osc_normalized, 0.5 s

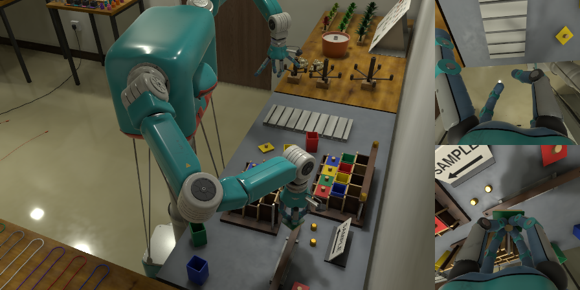R 443 -306 136, 2 -1 -100, -99 -12 -2, 7, tips 0 -9 122, 12 0 123, 0 11 122, -8 0 122. L 325 386 229, -1 0 -100, 48 -88 0, 23, tips 0 18 123, 96 0 108, 0 -18 123, -92 0 112. Base. Camera 433 -1110 1045, -19 76 -62, 98 21 -5

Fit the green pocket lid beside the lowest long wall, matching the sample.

[-0.513, 0.501, 0.172, 0.033, -0.014, 0.363, 1.00, 0.000, 0.000, 0.000, 0.000, 0.000, 0.000, 0.000, 0.000, 0.000, 0.000, 0.000, 0.000, 0.000, 0.000, 0.000, 0.000, 0.000, 0.000, 0.64, 0.000, 0.000, 0.000, 0.000, 0.000, 0.000, 0.000, 0.000, 0.000, 0.000, 0.000, 0.000, 0.000, 0.000, 0.000]
